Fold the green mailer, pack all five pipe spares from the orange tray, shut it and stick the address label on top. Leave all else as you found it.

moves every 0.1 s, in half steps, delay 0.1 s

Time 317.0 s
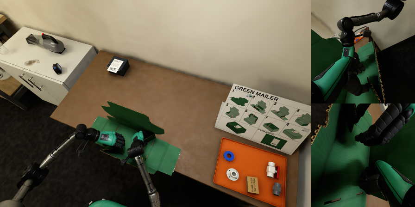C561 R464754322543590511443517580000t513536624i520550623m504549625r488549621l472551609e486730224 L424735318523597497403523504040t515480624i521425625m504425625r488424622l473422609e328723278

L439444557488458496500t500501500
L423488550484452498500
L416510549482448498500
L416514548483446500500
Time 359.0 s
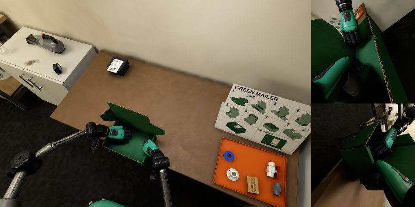C561 R478752315529582550410505544005t516550621i521569624m504570624r488571621l472581610e497732204 L429752332503598522400502506062t515492624i521415625m504414625r487414622l473412609e330706286

R502518499518498491500i500495499m500498499
Rt501514493i500496499m500499500r499498500l500501500
Rt500516493i499494499m500497500l500501500
Rt500515494i499495499
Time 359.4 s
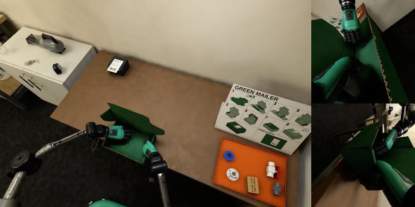C561 R478752315531579553411505545005t517549622i521569625m505570625r487570622l472582610e497733202 L429752332503598522400502506062t515492624i521415625m504414625r487414622l473412609e330706286

R503520501509496494500t500514494r500497499l500501500
R501522502512498491500l500501500
R499526503517498489500l500501500e491520471
R496528501519498488500l500501500
R496530501518498486500r500498500 Li501499500
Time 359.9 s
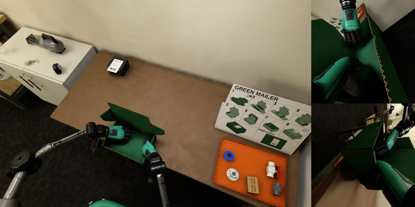C561 R478751315535574557411507546006t518549623i521569625m505570625r487569621l472584610e496734201 L429752332503598522400502506062t515492624i521415625m504414625r487414622l473412609e330706287

R497530503517498489500l500501500
hold
R499532503510496494500r500498500l500501500
Rt499512495i500497499m500499499
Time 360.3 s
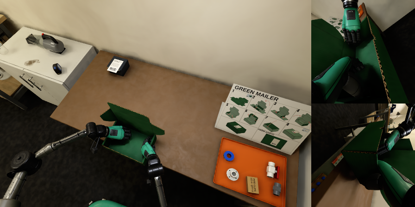C561 R477751315537572558412508547006t518548623i521568624m505569625r487569622l472585610e496735200 L429752332503598522400502506062t515492624i521415625m504414625r487414622l473412609e330706287

Rt500504499i500499500m500499500r500499500 Lt499500500
R497530503t500499500i500501500m500501500r500501500
Ri500502500m500502500r500502500l500501500
R498530505t500500499i500503500m500503500r500503500l500502500 Li502499501
R500530504t500500499i500503500m500503500r500504500
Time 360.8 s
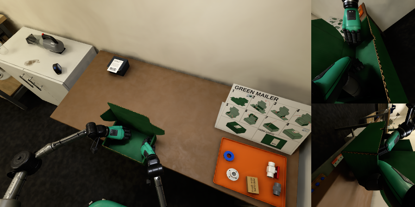C561 R476751315537571560412507546013t518543624i521570624m505571625r487571622l472587610e495735200 L429752332503598522400502506063t515492624i521414625m504414625r487414622l473412609e330706287

R500530504t500495499i500506500m500506500r500506500l500503499
Rt498479500i500512501m500511501r500510500l500510496
R501524504505498496500t498467499i500517501m500515501r500514500l500512495
R500500504497500503500i500515501m500514501r500513500l500511495
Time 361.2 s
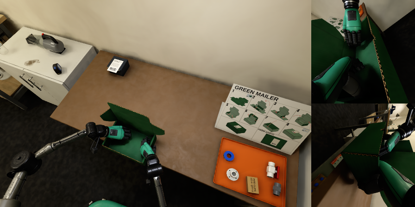C561 R476752316536572560411507546043t516524624i521582625m504582625r487581622l472596606e495735200 L428752332503598522400502505063t515492624i521414626m504414625r487414622l473412609e330706287

R500468506492502512500t499486500i500508500m500507500r500507500
R503418507496502510500i500501500m500501500r500501500l500501500
R507390501i500498500m500497500r500497500l500498501 Li501498500
R513408495497504508500i500496500m500496500r500496500l500498501
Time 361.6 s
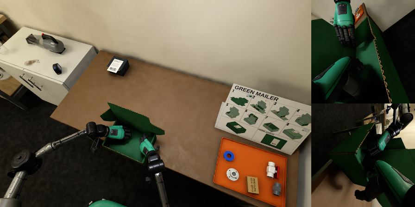C561 R476737316532577556412504546064t515510624i521589626m504588626r487587622l472600604e497731206 L429752332503598522400502506062t515492624i522415626m504414625r487414622l473412609e330706287

R522444491491510516500i500496500m500496500l500498501
R531476492486520529500i500496500m500496500r500498500l500498501 Li500498500
R535492490481526540500i500496500l500497502
R534498489478528543500l500497502
